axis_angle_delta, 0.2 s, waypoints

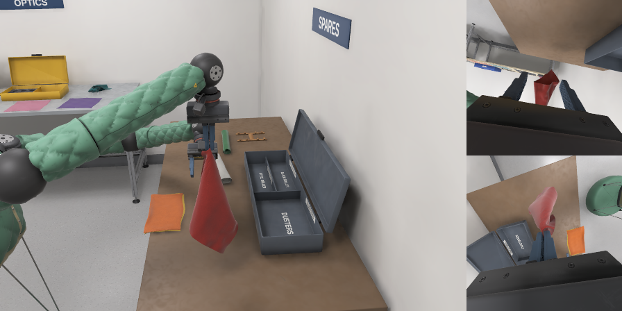R 904 -216 1243, 0 1 -100, -100 1 0, 3. L 867 68 1012, -2 -85 -53, 100 -2 0, 65. Base. Camera 928 -1254 1686, 4 91 -42, 100 -5 -2

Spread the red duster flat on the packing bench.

right position: 0.0 0.0 0.0; gripper: 0.5
left position: 0.0 0.0 0.0
base: 0.0 0.0 0.0
